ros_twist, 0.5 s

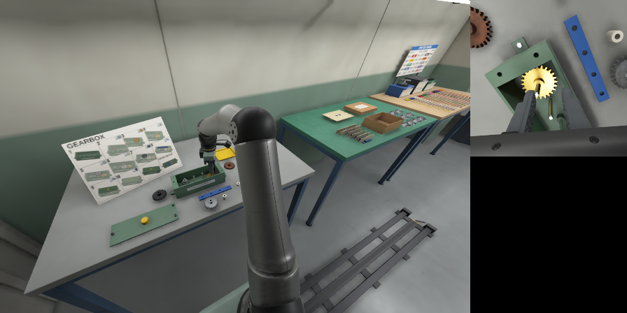R 600 -53 101, 0 0 -100, -92 38 0, 32. Base. Camera 10 112 651, 70 -35 -62, -45 -90 0

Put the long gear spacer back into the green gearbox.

twist: {linear: {x: -0.214, y: -0.020, z: -0.038}, angular: {x: 0.00, y: 0.00, z: 0.00}}
gripper: {position: 0.032}
cmd_vel: {linear: {x: 0.000, y: 0.000}, angular: {z: 0.000}}
